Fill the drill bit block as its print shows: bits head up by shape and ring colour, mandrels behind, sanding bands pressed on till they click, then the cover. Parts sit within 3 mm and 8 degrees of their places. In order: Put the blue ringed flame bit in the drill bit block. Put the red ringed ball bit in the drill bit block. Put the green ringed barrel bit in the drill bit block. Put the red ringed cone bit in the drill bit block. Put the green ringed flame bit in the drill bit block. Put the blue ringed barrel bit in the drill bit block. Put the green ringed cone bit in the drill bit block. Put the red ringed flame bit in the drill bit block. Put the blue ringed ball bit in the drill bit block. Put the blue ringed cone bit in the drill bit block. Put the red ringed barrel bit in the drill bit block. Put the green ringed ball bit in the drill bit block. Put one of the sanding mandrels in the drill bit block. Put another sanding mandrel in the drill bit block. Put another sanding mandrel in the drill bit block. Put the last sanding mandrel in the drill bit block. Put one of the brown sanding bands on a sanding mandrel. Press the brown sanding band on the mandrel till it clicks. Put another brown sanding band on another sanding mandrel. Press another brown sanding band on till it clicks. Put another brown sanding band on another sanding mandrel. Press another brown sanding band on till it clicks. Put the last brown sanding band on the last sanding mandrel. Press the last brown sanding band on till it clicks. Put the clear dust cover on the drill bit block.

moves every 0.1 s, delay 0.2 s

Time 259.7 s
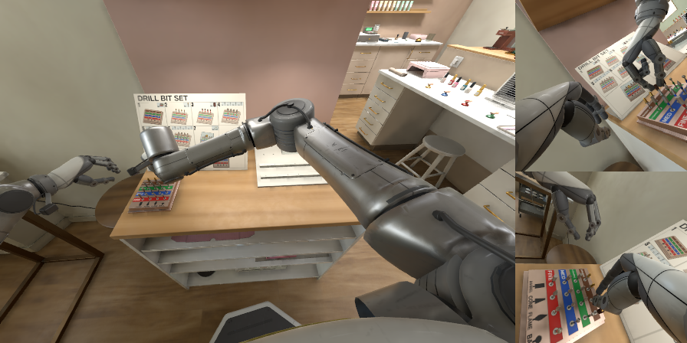C545 R413616358495600505425493565000t517540634i517561635m507547575r489544566e524555343 L372612355521582553470557424015t516465634i524434636m506434635r489433631e361604225 E486545

Rt500499500i500501500m500500499
Ri500502500m500500499
Rt500498500i500502500
Rm500500501r500500501
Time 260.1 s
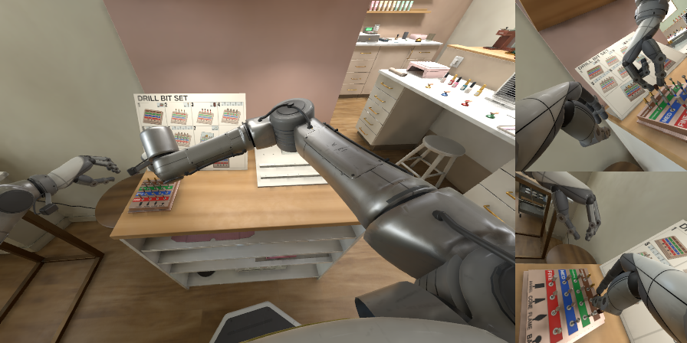C545 R413616358495600505425493565001t516538635i518562635m507547575r489544566e524555343 L372612355521582553470557424015t516465634i524434636m506434635r489433631e361604225 E486545

Rm500500502r500499503
Ri499501500m500499504r500499504
R501498499i499501500
Rm500500502r500500502
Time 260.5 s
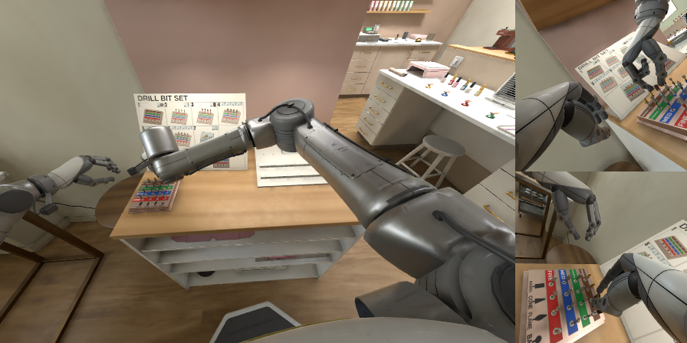C545 R413616358495600505425493565003t516536635i518564635m507547577r489544568e524555343 L372612355521582553470557424015t516465634i524434636m506434635r489433631e361604225 E486545

R501494499m500501501
R501489499
R498487502m500500501
R492490507
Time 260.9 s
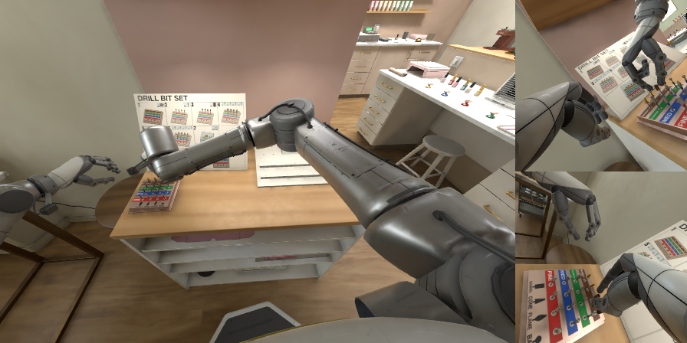C545 R413615358495600505425493565003t516536634i517565635m507547579r489543571e524554343 L372612355521582553470557424015t516465634i524434636m506434635r489433631e361604225 E486545

R490495508e488494495
R495499504e490498497
R500501500
R502503499
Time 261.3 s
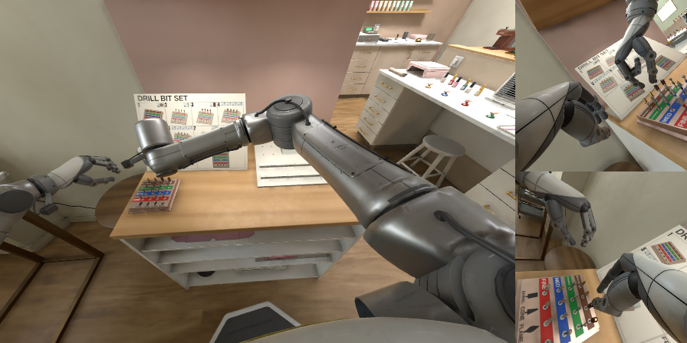C545 R409612360495600505425493565003t516536634i517565635m507547580r489543571e521552342 L372612355521582553470557424015t516465634i524434636m506434635r489433631e361604225 E486545

R502504499
R501505499
R501506499
R501508499
